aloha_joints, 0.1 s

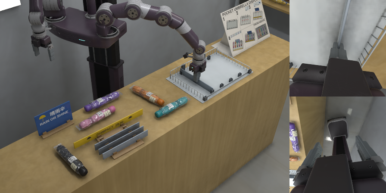R joints -27 15 18 117 0 31 27, 346 -39 1209, 0 0 -100, 0 -100 0, 94. L joints 111 75 14 49 -1 41 -42, -129 675 986, -1 0 -100, 93 -37 -1, 4. Torso joints 955. Base. Camera 1544 1238 2277, -68 -37 -63, -48 88 -1
[1.938, 1.304, 0.245, 0.862, -0.015, 0.723, -0.733, 0.04, -0.477, 0.254, 0.314, 2.035, 0.000, 0.540, 0.477, 1.00, 0.955, 0.000, 0.000, 0.000]

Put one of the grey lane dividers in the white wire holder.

[1.939, 1.307, 0.247, 0.862, -0.016, 0.721, -0.735, 0.20, -0.477, 0.253, 0.313, 2.035, 0.000, 0.540, 0.476, 1.00, 0.955, 0.000, 0.000, 0.000]
